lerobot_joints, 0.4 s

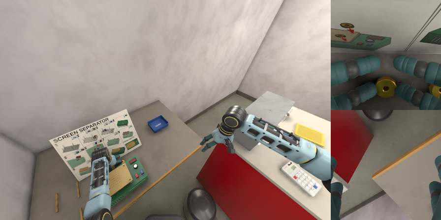R joints 47 61 -56 116 70 -94 -42, 418 -258 255, 0 0 -100, 0 100 0, 112, tips 19 -66 131, 19 66 131, -19 66 131, -19 -66 131. L joints 5 -8 27 80 -11 -72 101, 419 352 -3, 12 9 -99, 58 -81 0, 12, tips 18 15 108, 19 -13 107, -19 -18 109, -19 18 109. Torso joints 920. Base. Head 0 43. Camera 136 -1 776, 73 0 -68, 0 -100 0
{"right_j1.pos": 46.7, "right_j2.pos": 61.1, "right_j3.pos": -55.7, "right_j4.pos": 115.8, "right_j5.pos": 70.2, "right_j6.pos": -93.8, "right_j7.pos": -42.2, "right_grip.pos": 100, "right_thumb_x.pos": 18.6, "right_thumb_y.pos": -65.9, "right_thumb_z.pos": 131.1, "right_index_x.pos": 18.6, "right_index_y.pos": 65.8, "right_index_z.pos": 131.2, "right_middle_x.pos": -18.6, "right_middle_y.pos": 65.8, "right_middle_z.pos": 131.2, "right_ring_x.pos": -18.6, "right_ring_y.pos": -65.8, "right_ring_z.pos": 131.2, "left_j1.pos": 5.1, "left_j2.pos": -7.9, "left_j3.pos": 27.0, "left_j4.pos": 80.1, "left_j5.pos": -11.2, "left_j6.pos": -72.4, "left_j7.pos": 100.9, "left_grip.pos": 10, "left_thumb_x.pos": 18.4, "left_thumb_y.pos": 14.5, "left_thumb_z.pos": 107.8, "left_index_x.pos": 18.6, "left_index_y.pos": -13.4, "left_index_z.pos": 106.9, "left_middle_x.pos": -18.6, "left_middle_y.pos": -17.7, "left_middle_z.pos": 109.1, "left_ring_x.pos": -18.6, "left_ring_y.pos": 17.6, "left_ring_z.pos": 109.1, "t1.pos": 920.5, "forward.pos": 0.0, "left.pos": 0.0, "turn_left.pos": 0.0, "pan.pos": 0.0, "tilt.pos": 43.0}

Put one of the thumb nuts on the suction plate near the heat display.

{"right_j1.pos": 46.7, "right_j2.pos": 61.1, "right_j3.pos": -55.7, "right_j4.pos": 115.9, "right_j5.pos": 70.2, "right_j6.pos": -93.8, "right_j7.pos": -42.2, "right_grip.pos": 100, "right_thumb_x.pos": 18.6, "right_thumb_y.pos": -65.8, "right_thumb_z.pos": 131.2, "right_index_x.pos": 18.6, "right_index_y.pos": 65.7, "right_index_z.pos": 131.2, "right_middle_x.pos": -18.6, "right_middle_y.pos": 65.7, "right_middle_z.pos": 131.2, "right_ring_x.pos": -18.6, "right_ring_y.pos": -65.7, "right_ring_z.pos": 131.2, "left_j1.pos": 4.6, "left_j2.pos": -8.5, "left_j3.pos": 26.9, "left_j4.pos": 83.5, "left_j5.pos": -11.3, "left_j6.pos": -75.1, "left_j7.pos": 100.5, "left_grip.pos": 10, "left_thumb_x.pos": 18.4, "left_thumb_y.pos": 14.4, "left_thumb_z.pos": 107.9, "left_index_x.pos": 18.6, "left_index_y.pos": -12.9, "left_index_z.pos": 106.9, "left_middle_x.pos": -18.6, "left_middle_y.pos": -12.6, "left_middle_z.pos": 106.5, "left_ring_x.pos": -18.6, "left_ring_y.pos": 12.5, "left_ring_z.pos": 106.4, "t1.pos": 920.5, "forward.pos": 0.0, "left.pos": -0.2, "turn_left.pos": 0.0, "pan.pos": 0.0, "tilt.pos": 43.0}
